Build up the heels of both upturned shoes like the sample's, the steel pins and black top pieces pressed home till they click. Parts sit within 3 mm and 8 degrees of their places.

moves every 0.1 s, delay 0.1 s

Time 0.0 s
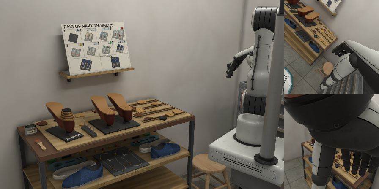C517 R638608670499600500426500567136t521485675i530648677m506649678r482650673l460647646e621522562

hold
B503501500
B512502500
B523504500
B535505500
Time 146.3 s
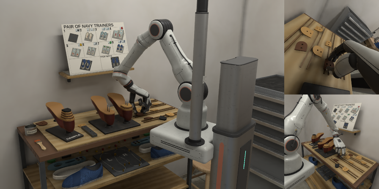C517 R492673710499600498592502539029t522546676i533592678m509599678r486557586l470557578e521539642

Rt500506498r500501496l500501497
R501499499
Rr499501496l500501497
hold
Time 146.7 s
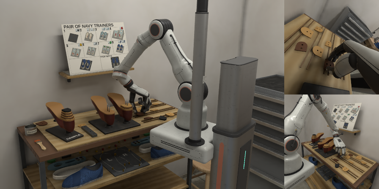C517 R492673710499600497592502539029t522545676i533592678m509599678r486558582l470558575e521539642

hold
R504496495r500502498l500501499
R508493488
R515492476
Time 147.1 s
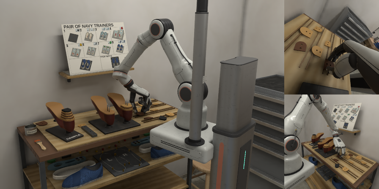C517 R494671707499600498592502538029t522545676i533592678m509599678r486560580l469559573e523537640

R522492465
R525489456
R522485455t500508498r499501500
R512477462t500509498i500497499m500495498
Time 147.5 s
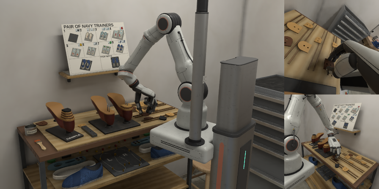C517 R503667690498600498592502539029t522546676i533592678m509599678r486560579l469559572e533529628

R501468472t500510497
R486461484
R474457495
R465457502m500494498
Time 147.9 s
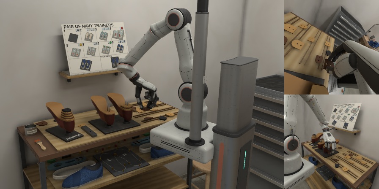C517 R499651682499600499592502539029t522546676i533592678m509599678r485561580l469559573e541525620

R461459503
R459464499500500499500
R459468492501499499500
R465479483501499500500
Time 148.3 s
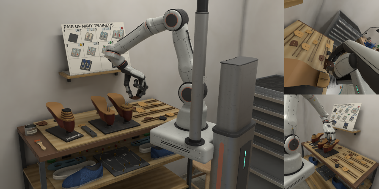C517 R481634681500600499592500539029t522546676i533592678m509599678r485561580l469559573e535526620

R475491477
R486501481501499501500
R495507489
R499506496
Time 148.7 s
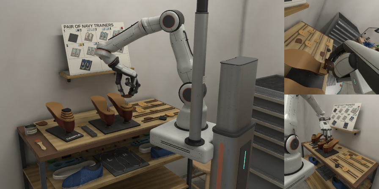C517 R474634673500600501592499540029t522546676i533592678m509599678r485561580l469559573e532527619

R500502500499500500500t500505499i500498500m500496499r500501499
hold
hold
hold
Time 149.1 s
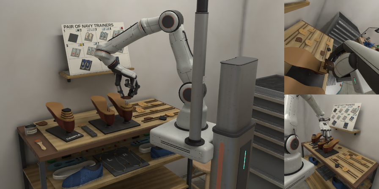C517 R474635673501600500592499540029t522546676i533592678m509599678r486561579l469560572e532527619

R501503500500501501500
R501506501500502501500
R501507501
R501507501
R502505500
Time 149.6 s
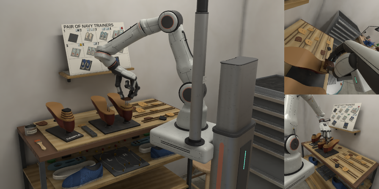C517 R474637673500600500592500538029t522546676i533592678m509599678r486561579l469560572e530528620

R502503499
R502501499
R502502500
R501503500
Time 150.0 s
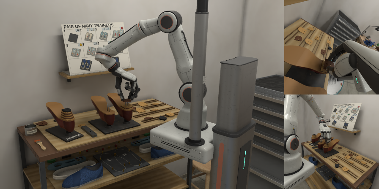C517 R474639673500600500592500538029t522546676i533592678m509599678r486561579l469560572e530528620

R501504500
R501503500
hold
hold
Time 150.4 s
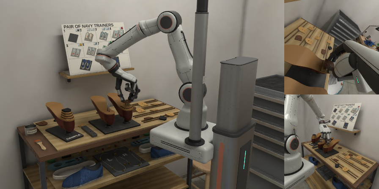C517 R474641673500600500592500538029t522546676i533592678m509599678r486561579l469560572e530528620

hold
R501504500
R501509500
R502511500
R501509500i500499499
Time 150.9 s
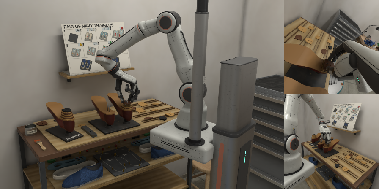C517 R474644673500600500592500538029t522546676i533592678m509599678r486561579l469560572e528529621

R501505500t500502499i500501499m500497499r500499502l501499502
Rt499494500i500504500m500499500r500498506l501498504
Rt499489501i500506501r500495510l501497510
Rt499489501m500501500r500497511l501497509
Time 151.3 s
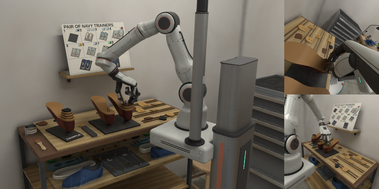C517 R474646673500600500592500538032t522543676i533594678m509598678r486559583l469558575e528529621

Ri500503500m500501500
Rr500501504
Rr500500502l501500502
hold
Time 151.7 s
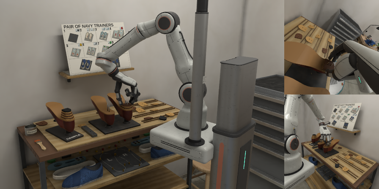C517 R474646673500600500592500538043t521534677i534598678m509599678r486557594l470555585e528529621

Rr500500501
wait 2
R501492500
R503484501t501500500
R510478505
R520477509t500502500
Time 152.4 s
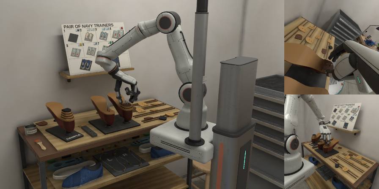C517 R474642673500600500592500538043t521534677i534598678m509599678r486557594l470555585e529528620

R534483513t500501500m500499500
R546492517
R551502519
R551508519
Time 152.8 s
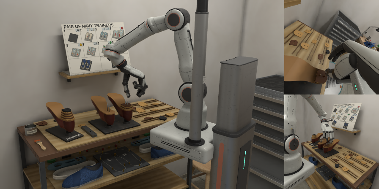C517 R491636680499600500592501539042t521535677i534598678m509598678r486557594l470555585e544524617

R550512521
R548515522
R547518524500499499500
R545520526499498499500
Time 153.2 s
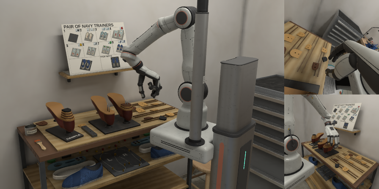C517 R512641689498600499592502539042t521535677i534598678m509598678r486557594l470555585e551523615

R543522527499498499500
R541524527500498499500
R539526528
R537528528
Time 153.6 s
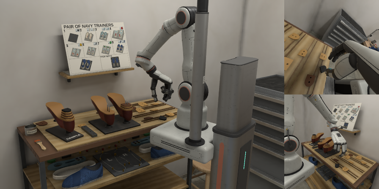C517 R530651701498600496591503542042t521535677i534598678m509598678r486557594l470555585e551523620

R532531525501500499500
R524531521
R514526513
R506518505
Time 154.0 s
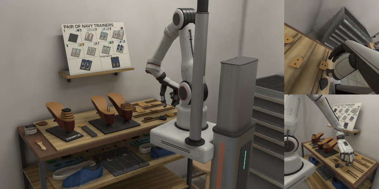C517 R542663711498600496591504542042t521535677i534598678m509598678r486557594l470555585e548525629

R501509500
hold
hold
R500500500
